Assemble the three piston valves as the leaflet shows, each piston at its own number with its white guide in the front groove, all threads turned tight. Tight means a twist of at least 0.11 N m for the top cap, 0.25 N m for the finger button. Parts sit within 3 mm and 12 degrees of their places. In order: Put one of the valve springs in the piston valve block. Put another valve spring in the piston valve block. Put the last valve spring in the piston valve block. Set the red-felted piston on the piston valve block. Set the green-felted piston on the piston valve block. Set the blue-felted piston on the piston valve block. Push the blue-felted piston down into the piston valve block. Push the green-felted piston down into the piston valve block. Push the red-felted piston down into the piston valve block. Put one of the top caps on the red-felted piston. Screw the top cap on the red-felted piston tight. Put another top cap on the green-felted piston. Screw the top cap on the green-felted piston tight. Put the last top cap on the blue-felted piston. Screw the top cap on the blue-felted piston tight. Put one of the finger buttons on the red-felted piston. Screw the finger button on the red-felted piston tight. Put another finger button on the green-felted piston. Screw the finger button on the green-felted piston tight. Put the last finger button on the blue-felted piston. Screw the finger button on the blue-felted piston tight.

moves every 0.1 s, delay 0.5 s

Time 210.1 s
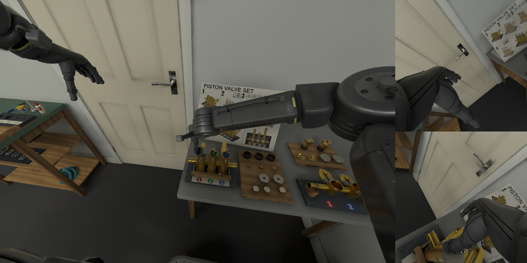C543 R496605344500600499469501595043t523498604i513571605m505536562r492534555l482533550e571533297 L424545340500600500485500401080t513510603i518411604m503410605r489410602l476412586e379532263

R511499481501488500500t471505501
R506499477500488500500t473495501e510495494
R505499477500489500500t474490501
R504499482t474496498
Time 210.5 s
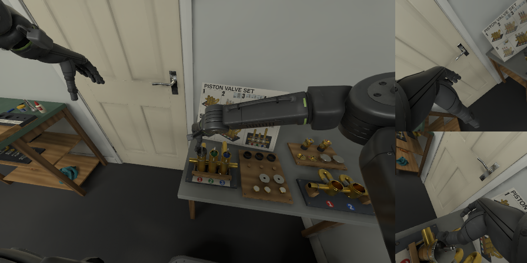C543 R501605345499600499458500591032t539509602i513571605m505536562r492534555l482533550e578534295 L424545340501600500485500401080t513510603i518411604m503410605r489410602l476412586e379532263

R502503487t497494501
R501508492t507494501
R501511496t512496502
hold
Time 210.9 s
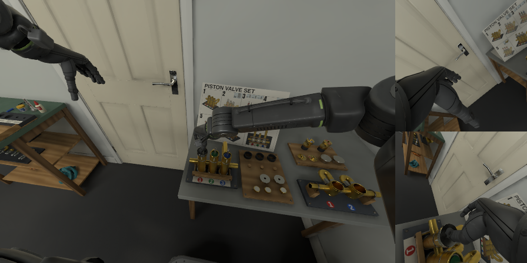C543 R503604338500600500448500585026t514515604i513571605m505536562r492534555l482533550e582532292 L424545340500600500485500401080t513510603i518411604m503410605r489410602l476412586e379532263

hold
Rm500500501
hold
hold
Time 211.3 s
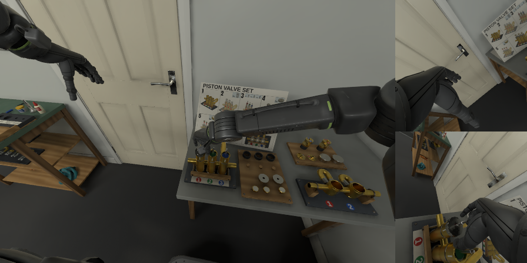C543 R503605334500600500444500583033t508508604i513571605m505536562r492534555l482533550e582533292 L423545340500600500485500401080t513510603i518411604m503410605r489410602l476412586e378533262

hold
Rt500502500i499497500
Rt500504500i499495500
Ri500495500
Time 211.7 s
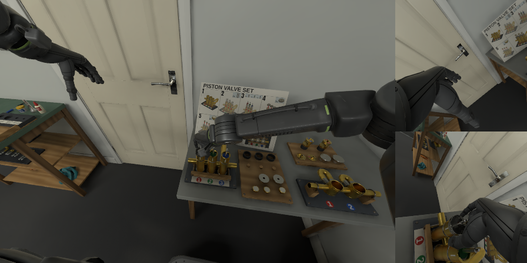C543 R503607334500600500444500583034t512507605i513571605m505536562r492534555l482533550e582534292 L423545340500600500485500401080t513510603i518411604m503410605r489410602l476412586e378533262

Rt500504500i500495500
Rt500504500i500495500
Rt500504500i500498500
Rt500504500i501500500
Rt500504500
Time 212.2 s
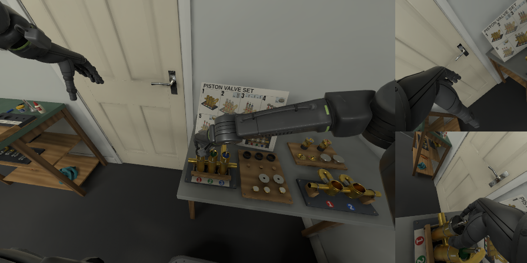C543 R503607334500600500444500583030t512509605i512568605m505537562r492534555l482533550e582534292 L423545340500600500485500401080t513510603i518411604m503410605r489410602l476412586e378532262

Rt500504500
Rt500504499i500495499
Rt501515497i501483497m500500498r500500498l501500498
Rt502524493i502474493m500500497
Rt502520495i502479495r500500497
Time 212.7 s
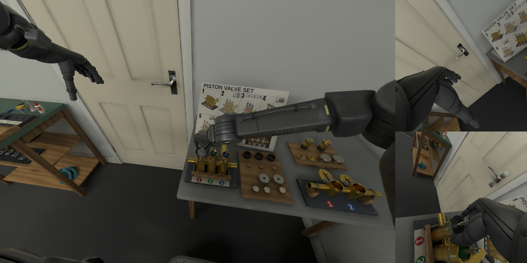C543 R503607334500600500444500583023t513516605i513566606m505537562r492534555l482533550e582534292 L423545340500600500485500401080t513510603i518411604m503410605r489410602l476412586e378532262

Rt502521495i502479495m500500497l501500498
R501499498501502500500t503524493i503476494m500500497r500500498
R501499498501511501500t503527492i504473492r500500498l500500498
R501499498500521501500t504529490i505471490m500500497r500500498l500500498
R501499499500523500500r500500498e488500505
R501499499500519500500m500500498r500500498l500500498
R500499498501514500500t508528491i498471490m500500498r500500498
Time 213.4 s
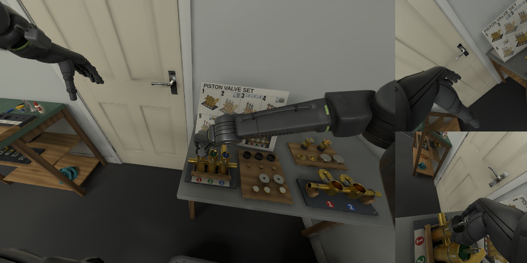C543 R503607334500600500444500583021t512517604i512564605m505537559r492533553l483533548e582534292 L423545340500600500485500401080t513510603i518411604m503410605r489410602l476412586e378532262

R500499498501512500500
R500499499500512500500t511528490m500501498r500501499l500501499
R501499499500512500500
R500499499500512500500t511529490i504472491r500501499
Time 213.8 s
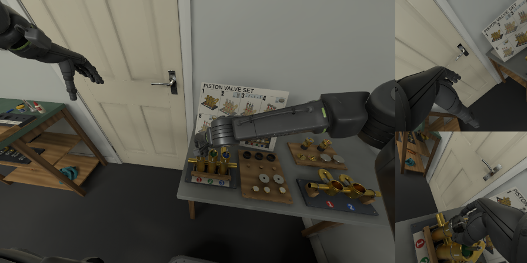C543 R503607334500600500462500592019t509518604i519563605m505537555r492533550l482533546e579534293 L423545340500600500485500401080t513510603i518411604m503410605r489410602l476412586e378532262

R500499498500512500500
R500499499500497500500
hold
Rt512529490r500501499l500501499
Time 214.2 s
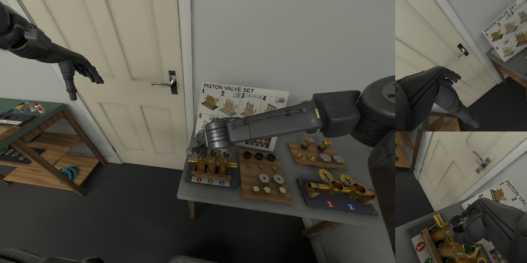C543 R503607334499600500475500597020t508518604i512563605m505537553r492534548l482534544e577534294 L423545340500600500485500401080t513510603i518411604m503410605r489410602l476412586e378532262

hold
hold
R499499498500503500500
R499499498500505500500
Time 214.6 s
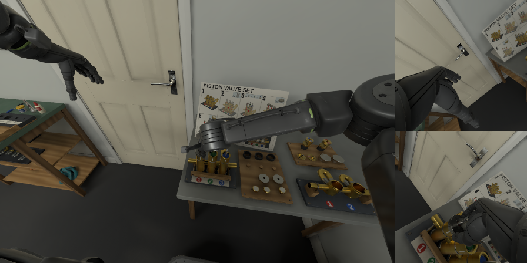C543 R503607334500600500481500598020t509518604i511563605m505538553r492534548l482534544e577535294 L423545340500600500485500401080t513510603i518411604m503410605r489410602l476412586e378533262

R499499498500507500500
R499499498500507500500
hold
R499499499500503500500
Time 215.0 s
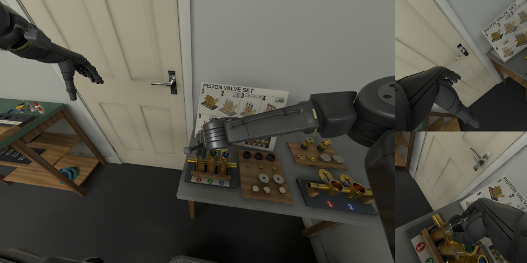C543 R503607334500600500478500597020t511518604i511563605m505538553r492535547l482535543e577535294 L423545340500600500485500401080t513510603i518411604m503410605r489410602l476412586e378533262

hold
hold
R500499499500500500500
hold
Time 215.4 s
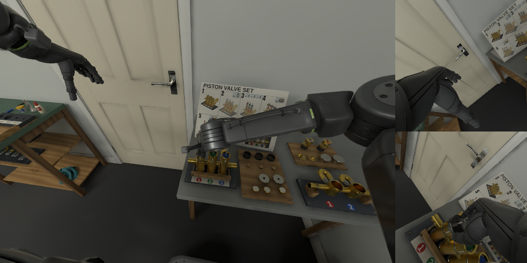C543 R503607334500600500484500599020t509518604i511563605m505538553r492535547l482535543e576535295 L423545340500600500485500401080t513510603i518411604m503410605r489410602l476412586e378533262

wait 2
Rt511525492i504477494r499501500
Rt505511498i502490498r500501500
R499500498500502500500t500499500i500501500r500499500
Rt500499500i499501500r500499500
Rt501499500i499501500
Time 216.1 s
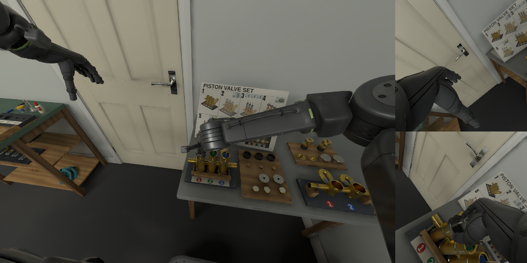C543 R503607334500600500485500599020t509518604i513563605m505538553r492536547l482535543e576535295 L423545340500600500485500401080t513510603i518411604m503410605r489410602l476412586e378533262

Rt501498500i499501500
Rt502496500i500504500
Rt503488500i501510500m500500502r500499503l500500501
R501499499t503490500m500499507l501498504
Rt502494500i501504500m500499507r500499506l500499503
Rt501499500i500499500m500499506l501499505
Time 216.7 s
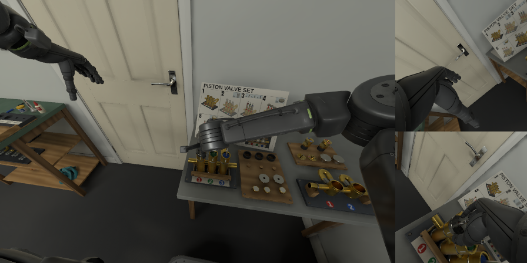C543 R503607334500600500486500599024t509515604i511566605m505538553r492535547l482535543e576535295 L423545340500600500485500401080t513510603i518411604m503410605r489410602l476412586e378532262

Rt501501500i500498500m500499504l500499503
Rm500500503r500500502l500499503
Rm500501504
Rr500500502
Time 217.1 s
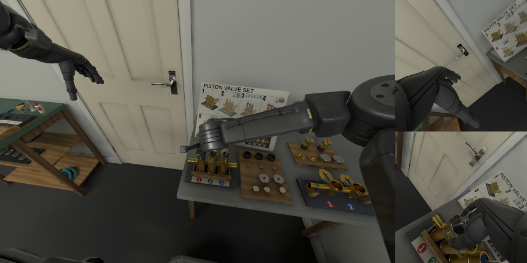C543 R503607334500600500486500599038t512505604i512575605m505537558r492534551l482534546e576535295 L423545340500600500485500401080t513510603i518411604m503410605r489410602l476412586e378532262

R501493499
R501484499l501500501
R506480498500499500500
R513481497501498500500m500499498
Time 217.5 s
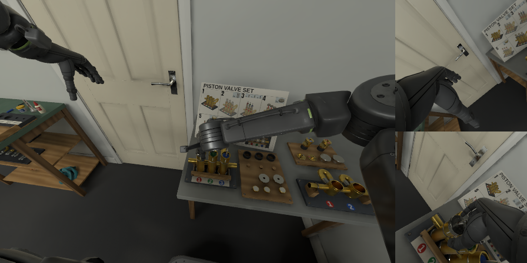C543 R503607334500600500486500599036t512506604i512573605m505536562r492533554l482533549e575535295 L423545340500600500485500401080t513510603i518411604m503410605r489410602l476412586e378532262

R529486494500496500500
R545490492500495500500e544494477
R559495490500495500500e554497469
R567499488500494500500e559501462
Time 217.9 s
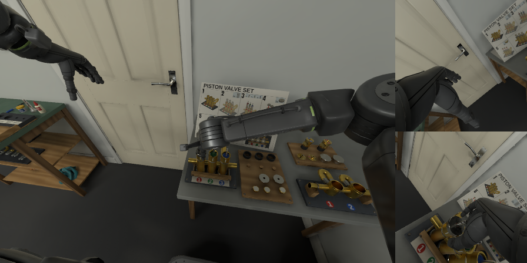C543 R503603334500600500486500599036t513506604i512573605m505537564r492533556l482533550e576533294 L423545340500600500485500401080t513510603i518411604m503410605r489410602l476412586e378532262

R570504487500494500500e560507456
R571507487500494500500e558510451
R570512488500494500500
R569515488500494500500
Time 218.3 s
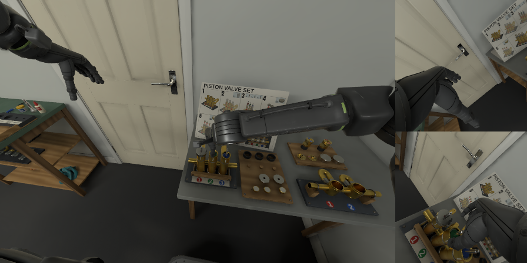C543 R516599332500600500481500598036t513506604i512573605m505536563r492533556l482533550e589531287 L424545340500600500485500401080t513510603i518411604m503410605r489410602l476412586e378532262

R567522488499494500500e542530448
R565528488499494500500e536533449
R559537490500494499500e527538457
R550545491500495499500e520534465
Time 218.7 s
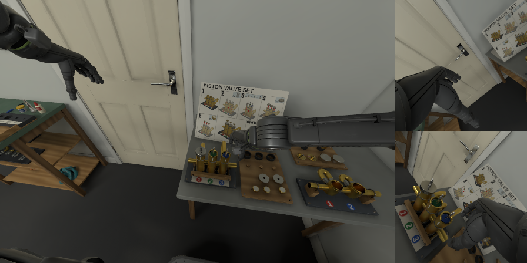C543 R539601328499600501474499597036t513506604i512573605m505536563r492533556l482533550e609534272 L423545340500600500485500401080t513510603i518411604m503410605r489410602l476412586e378533262

R535548493500495499500e509528483
R521547495e504520494
R509538497500497499500
R503528498
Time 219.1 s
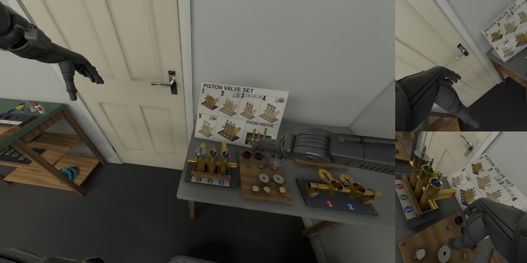C543 R560610325499600500467500594036t513506604i512573605m505536563r492533556l482533550e622545254 L423545340500600500485500401080t513510603i518411604m503410605r489410602l476412586e378533262

R500515499
hold
hold
hold
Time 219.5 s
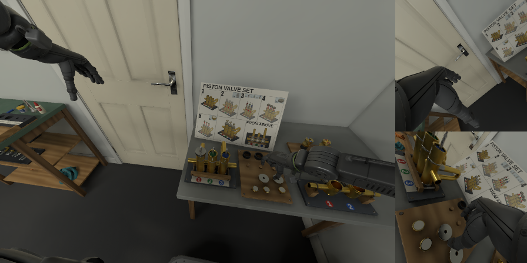C543 R570626323500600500463500593036t513506604i512573605m505536562r492533556l482533550e625552250 L423545340500600500485500401080t513510603i518411604m503410605r489410602l476412586e378532262

hold
hold
hold
hold
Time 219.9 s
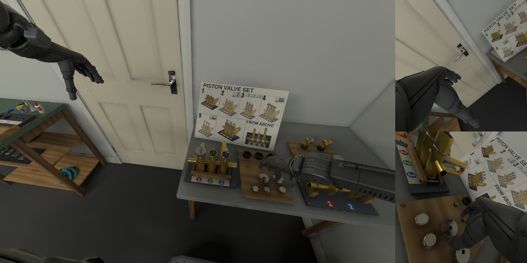C543 R570630323500600500462500592036t513506604i512573605m505536562r492533556l482533550e624554251 L423545340500600500485500401080t513510603i518411604m503410605r489410602l476412586e378532262

R499500500
hold
hold
R500499499
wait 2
R500504499i500499500
R500510499t500508500i501491500m500500499r500501499l500500499
R500515498t500502500i500497500m500501500r500501500l500501500
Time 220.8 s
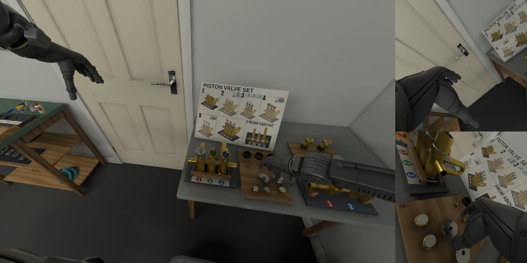C543 R570630323500600500462500592036t513506604i512573605m505536562r492533556l482533550e624554251 L423545340500600500485500401080t513510603i518411604m503410605r489410602l476412586e378532262

R500516498500500501500t500508500i500492500
R500515498t500499500i500502500l500500501
R500512499
R500509499l500499500
R500505500
hold
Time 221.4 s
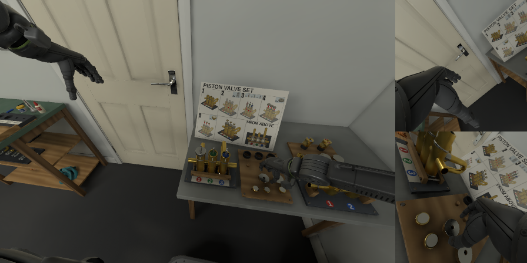C543 R570633323500600500462500592030t513510604i513568605m505537562r492534555l482533550e624556252 L423545340500600500485500401080t513510603i518411604m503410605r489410602l476412586e378532262

hold
hold
Rt500504500i500497500
Rt500506500i500495500
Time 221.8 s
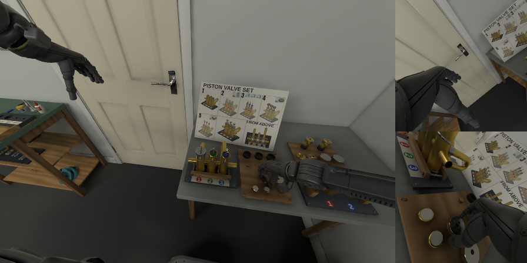C543 R570637323499600500462500592031t513509604i513569605m505537562r492534556l482533550e624558253 L423545340500600500485500401080t513510603i518411604m503410605r489410602l476412586e378532262

Ri500495500
Rt500505500i500495500
Rt500504500i500495500
Rt500501500i500498500
Rt500506499i500494499m500499499r500500499l500501499
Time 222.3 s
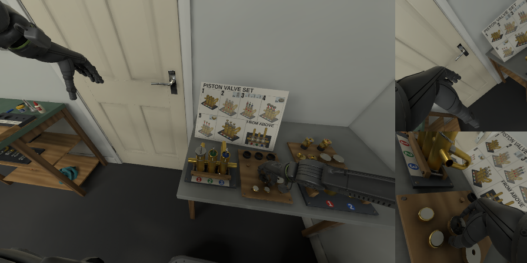C543 R570638323499600500462500592027t513512604i513567605m505537562r492534556l482532550e623558253 L423545340500600500485500401080t513510603i518411604m503410605r489410602l476412586e378532262

Rt501511498i501490498m500500497r500500497l501500498
R500498499t501512498i501489498
R500490499t501513498i502487498m500500497l501500498
R499479499m500500497r500500498l500500498
R495463499r500500498
R490450500500499500500m500500497r500500498l500500498
R481441502500497500500
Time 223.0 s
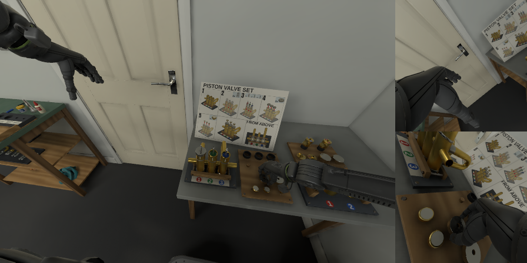C543 R570638323499600500462500592022t513515604i513563605m505537561r492534554l482533549e623558253 L423545340500600500485500401080t513510603i518411604m503410605r489410602l476412586e378532262

R472439504500496500500m500500498r500500498l500501498
R462442506500496500500m500500498r500500498
R455446507500496500500
R449451508500496500500m500500498r500501498l500501498
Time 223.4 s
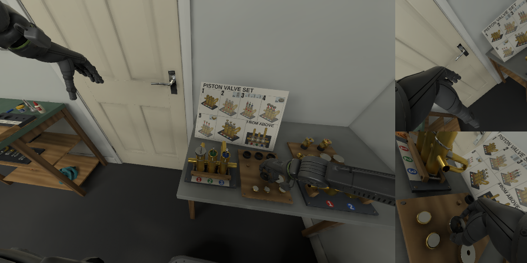C543 R569630323499600500462500592022t513516605i513563605m505537557r492534552l482533547e624554251 L423545340500600500485500401080t513510603i518411604m503410605r489410602l476412586e378532262

R445455508500496500500
R442461508500496500500
R439466508500496500500
R438471509500495500500m500501499r499501499l500501500e461477542
